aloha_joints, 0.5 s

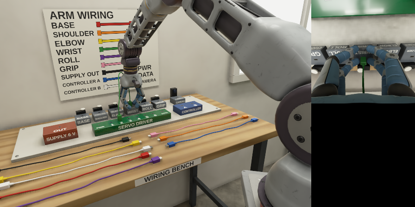R joints 43 50 73 -1 50 -82, 816 -493 59, 8 -9 -99, 77 64 0, 17, tips 18 -17 146, 18 16 146, -18 18 147, -18 -17 146. Torso joints 380. Camera 481 345 376, 24 -91 -34, -97 -24 -4
[0.751, 0.876, 1.274, -0.015, 0.870, -1.435, 0.14, 0.018, -0.017, 0.146, 0.018, 0.016, 0.146, -0.018, 0.018, 0.147, -0.018, -0.017, 0.146, 0.380]

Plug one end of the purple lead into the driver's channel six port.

[0.753, 0.837, 1.350, -0.016, 0.835, -1.436, 0.18, 0.018, -0.019, 0.147, 0.018, 0.019, 0.146, -0.018, 0.019, 0.147, -0.018, -0.019, 0.146, 0.380]
